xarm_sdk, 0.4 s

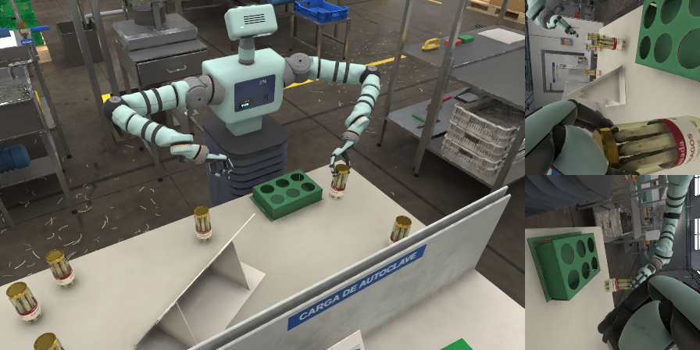R 380 -272 233, 54 17 -82, -16 98 10, 0, tips 17 37 67, 15 40 105, 5 37 63. L 507 144 189, 60 -14 -78, 10 99 -11, 48, tips 14 -12 105, 18 -74 108, 4 -72 106. Base. Camera 1389 -705 1088, -69 39 -61, 50 87 0
right.set_servo_cartesian([379.6, -272.0, 232.9, 172.8, 34.0, -175.0])
right.set_gripper_position(0)
right.move_thumb(17.4, 36.8, 67.4)
right.move_index(14.8, 40.5, 104.7)
right.move_middle(5.1, 36.9, 62.5)
left.set_servo_cartesian([506.8, 144.1, 188.5, -172.2, 37.6, 179.3])
left.set_gripper_position(503)
left.move_thumb(14.2, -12.4, 104.7)
left.move_index(17.8, -73.6, 107.5)
left.move_middle(3.5, -71.8, 105.6)
base.move(0.0, 0.0, 0.0)

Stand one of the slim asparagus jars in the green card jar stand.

right.set_servo_cartesian([379.1, -272.2, 233.0, 172.8, 34.0, -175.0])
right.move_thumb(17.2, 37.7, 67.6)
right.move_index(14.7, 39.9, 104.0)
right.move_middle(5.1, 36.9, 62.4)
left.set_servo_cartesian([422.5, 107.3, 210.1, -168.3, 38.2, 170.6])
left.set_gripper_position(345)
left.move_thumb(14.1, -36.6, 99.1)
left.move_index(16.6, -65.0, 108.0)
left.move_middle(3.6, -56.2, 102.4)
